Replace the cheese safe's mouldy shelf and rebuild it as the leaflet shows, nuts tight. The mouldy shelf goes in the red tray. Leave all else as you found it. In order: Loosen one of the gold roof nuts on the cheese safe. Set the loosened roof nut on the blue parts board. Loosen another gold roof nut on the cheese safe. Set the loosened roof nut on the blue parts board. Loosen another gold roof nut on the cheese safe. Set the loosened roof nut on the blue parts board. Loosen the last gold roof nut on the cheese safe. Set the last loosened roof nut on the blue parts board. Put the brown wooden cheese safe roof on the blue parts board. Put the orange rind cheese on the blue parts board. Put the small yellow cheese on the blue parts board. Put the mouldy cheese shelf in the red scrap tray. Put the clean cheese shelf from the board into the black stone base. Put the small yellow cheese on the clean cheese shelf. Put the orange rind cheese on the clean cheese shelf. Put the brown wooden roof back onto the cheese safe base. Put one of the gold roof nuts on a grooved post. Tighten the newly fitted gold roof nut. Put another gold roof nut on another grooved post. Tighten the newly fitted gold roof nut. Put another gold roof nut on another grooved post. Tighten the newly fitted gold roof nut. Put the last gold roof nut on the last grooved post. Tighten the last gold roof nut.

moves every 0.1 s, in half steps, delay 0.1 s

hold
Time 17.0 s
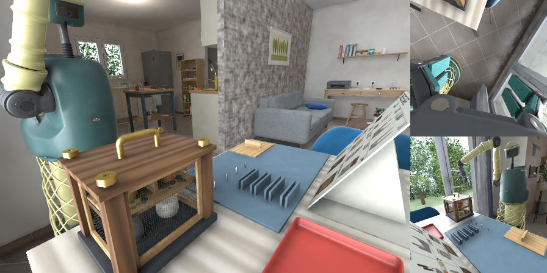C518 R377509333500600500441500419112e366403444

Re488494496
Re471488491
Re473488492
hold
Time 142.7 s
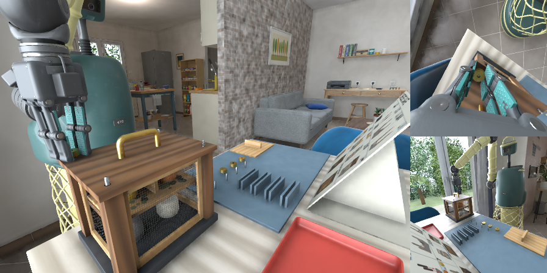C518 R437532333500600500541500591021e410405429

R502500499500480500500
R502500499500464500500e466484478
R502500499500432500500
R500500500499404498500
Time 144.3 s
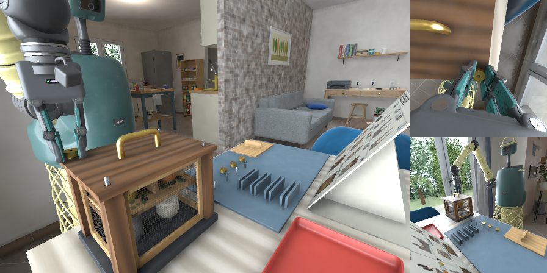C518 R437533334499600500431499427021e349402374

R501496497499392498500
R501496497500390500500
R502496496500390500500e437560414
R503496498502390499500
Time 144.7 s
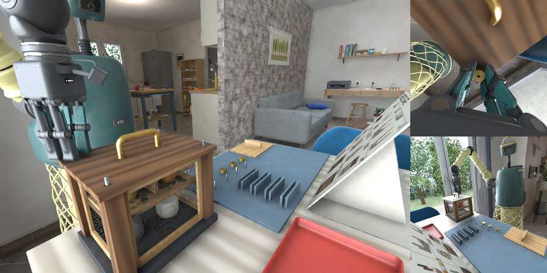C518 R437533334499600499508499400021e336413357

R502494499502390499500
R502494499500390500500e454570427
R502494499500392500500
R502494499500390500500
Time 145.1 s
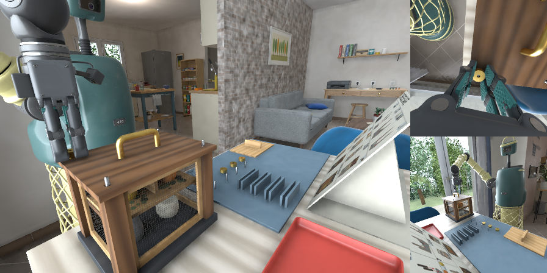C518 R437533334500600500579500438021e326428341

R502494499500390500500e472570442
R502494499500398500500
R502494499500436500500
hold
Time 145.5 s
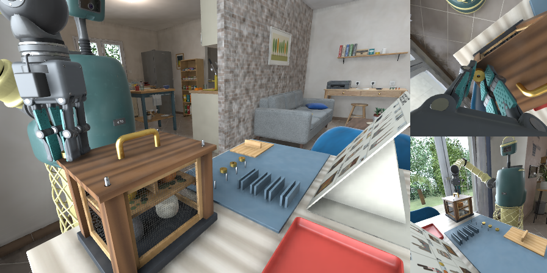C518 R437533333500600500600500503021e322439332

hold
hold
R503494501500502500512
R503494501500512500500
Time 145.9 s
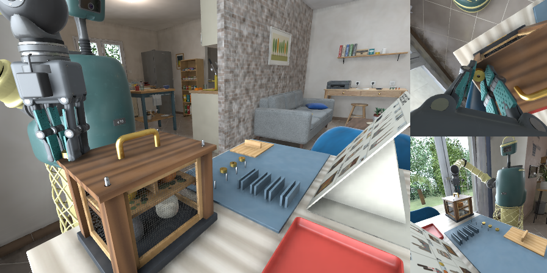C518 R437533333500600500600500504025e322440332

R502496499500548500500e506476519
R500500500499586498500
R499500503499606498500e521440548
R500498504500610500500
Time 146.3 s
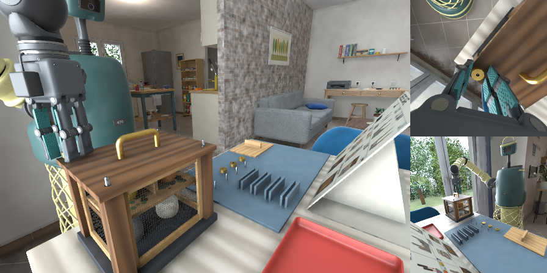C518 R437532333500600500586500450033e325431339

R499498503500608500500e532436560
R498500501500608500500
R498500501499604498500e535444561
R501498502499598498500e523464540
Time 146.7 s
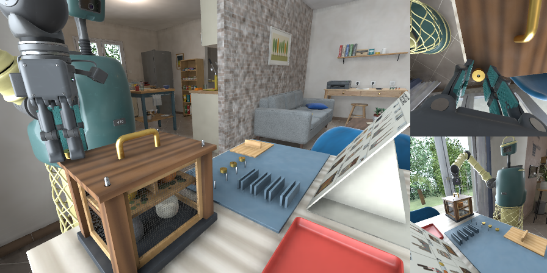C518 R437532333500600500523500403033e332417352

R501498502502596499500e508488514
R499500498502598499500e501500502
R500500500499600498500e499502498
R501498502499598498500e499500498
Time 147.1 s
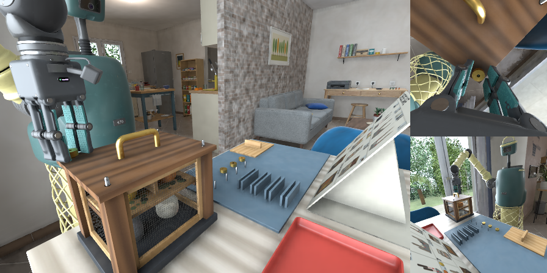C518 R437532333500600500450500413033e333415354

R501498502500598500500e500500500
R500500500500600500500e500502500
R500500500500600500500e500500500
R499498503502600499500e500498500
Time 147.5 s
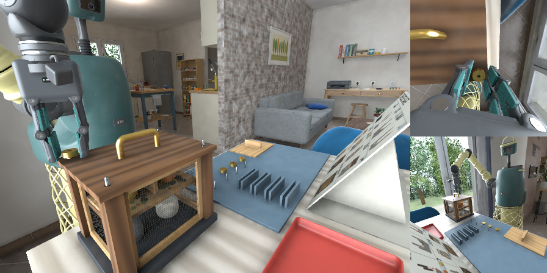C518 R437532333500600500404500471033e334415354

R501498502499598498500e500500500
R500500500499598498500e500500500
R500500500500600500500e501500502
R501500502500600500500e501498502
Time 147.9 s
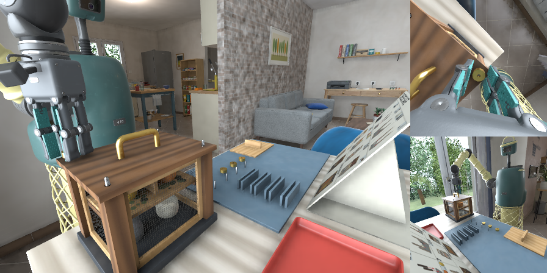C518 R437532333500600500411500545033e334415355

R501500502499600498500e506492510
R501498502499576498500e509488516
R501498502500536500500
hold
